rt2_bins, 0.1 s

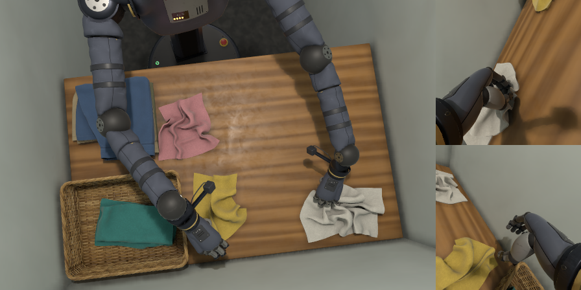R 782 -126 201, 21 12 -97, 91 35 24, 60, tips 15 9 125, 21 84 125, 4 84 125, -13 85 122, -27 83 111. L 786 266 18, 21 9 -97, -74 67 -10, 0, tips 15 -45 121, 20 -59 126, 3 -57 125, -13 -52 122, -28 -54 110. Base. Camera 615 -68 1169, -9 3 -100, 31 95 0

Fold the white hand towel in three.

0 128 128 128 128 128 128 96 128 128 128 128 128 128 128 128 128 128 128 128 128 128 128 128 128 130 128 128 128 255 128 128 128 128 128 128 128 128 128 128 128 128 128 128 128 128 128 128
